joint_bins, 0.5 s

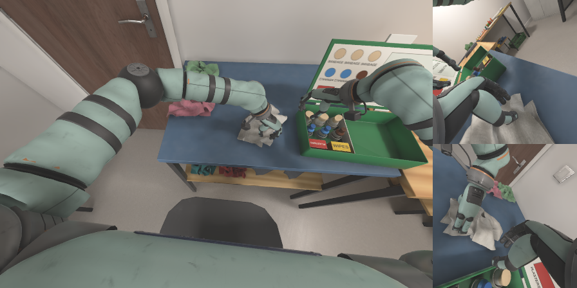R joints 37 70 -21 115 98 -79 26, 485 -264 953, 0 0 -100, 78 63 0, 29, tips 12 19 105, 18 60 105, 4 60 105. L joints 91 16 -89 74 118 -45 -19, 441 -153 855, 0 1 -100, 11 99 1, 24, tips 13 -21 104, 18 -57 105, 4 -58 105. Torso joints 235. Base. Head 6 54. Camera 134 5 1340, 46 6 -88, 10 -99 -2

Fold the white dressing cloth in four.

128 128 128 128 128 128 128 93 128 128 128 128 128 128 128 128 128 120 121 127 119 124 131 122 77 128 128 128 128 128 128 128 128 128 128 128 128 128 128 128
